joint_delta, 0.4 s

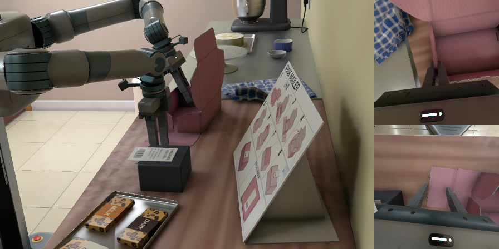R joints 101 35 -106 97 -80 76 -114, 635 -173 15, 1 7 -100, 11 99 7, 61. L joints 100 43 -103 116 -109 72 -110, 648 192 35, 42 -5 -91, -12 -99 0, 9. Torso joints 651. Base. Camera 1027 -1434 619, -22 90 -38, 98 21 -6

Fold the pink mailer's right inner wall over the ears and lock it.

R496484502493500494509500 L492500496501487494506492 B500500500
